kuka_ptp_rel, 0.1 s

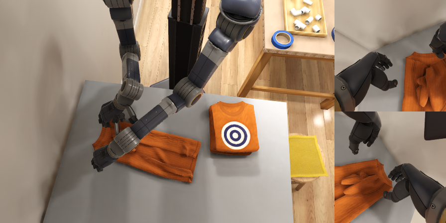R joints -22 11 -6 102 -36 -103 69, 432 -148 887, -1 1 -100, 62 -78 -1, 45, tips 15 17 124, 21 77 125, 4 77 126, -12 77 122, -27 80 109. L joints -26 47 0 50 19 -65 -31, 584 -110 886, -1 1 -100, -58 82 1, 46, tips 15 -17 124, 21 -77 125, 4 -77 125, -12 -77 122, -28 -79 109. Torso joints 639. Base. Camera 700 203 1890, -36 -14 -92, -34 94 -1

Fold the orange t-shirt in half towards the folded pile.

R: PTP_REL {A1 0.05, A2 -0.04, A3 0.04, A4 0.04, A5 0.03, A6 0.05, A7 -0.05}
R: GRIP(45.2)
L: PTP_REL {A1 -0.04, A2 0.05, A3 -0.02, A4 -0.08, A5 -0.03, A6 0.04, A7 0.04}
SET_base({forward 2.1, left 1.7, turn_left -2.61})
